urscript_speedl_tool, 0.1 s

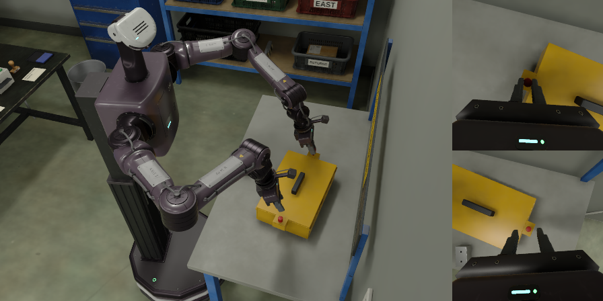R 104 1111 781, 34 94 0, -1 0 -100, 38. L 268 1189 1093, 34 94 -6, -20 0 -98, 16. Base. Camera 1305, -5 73 68, 100 7 0

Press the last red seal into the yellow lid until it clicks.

speedl(in_tool([0.000, 0.000, 0.000, 0.00, 0.00, 0.00]), a=5) # right
rq_move(167) # right
speedl(in_tool([-0.020, 0.001, 0.043, 0.00, 0.00, 0.00]), a=5) # left
rq_move(255) # left
set_base([0.000, 0.000, 0.00])
